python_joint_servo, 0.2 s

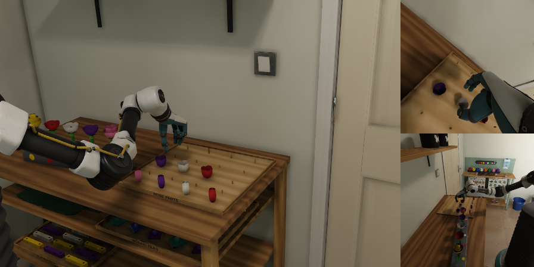R joints 25 45 82 25 -76 29, 509 -581 113, 0 0 -100, 81 -59 0, 50, tips 15 14 125, 24 80 126, 6 80 125, -10 40 66, -21 39 59. Torso joints 380. Base. Camera -880 -610 693, 93 -5 -37, -7 -100 -5
arm.servo_j([0.438, 0.790, 1.424, 0.432, -1.318, 0.505])
arm.gripper.move(0.050)
arm.move_thumb(0.015, 0.014, 0.125)
arm.move_index(0.024, 0.080, 0.126)
arm.move_middle(0.006, 0.080, 0.125)
arm.move_ring(-0.010, 0.040, 0.066)
arm.move_little(-0.021, 0.039, 0.059)
torso.move(0.380)
base.move(0.000, 0.000, 0.000)

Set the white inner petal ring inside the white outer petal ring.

arm.servo_j([0.413, 0.813, 1.334, 0.459, -1.218, 0.474])
arm.move_thumb(0.015, 0.015, 0.125)
